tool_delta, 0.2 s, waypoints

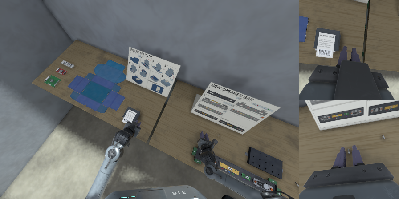R 434 903 63, 31 61 73, 92 0 -39, 23. L -83 772 129, 27 82 51, 88 0 -47, 16. Base. Head -4 68. Camera 946, 0 93 38, 100 0 0

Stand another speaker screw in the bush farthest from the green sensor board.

R499496513500500501500 L500500500 B500500500
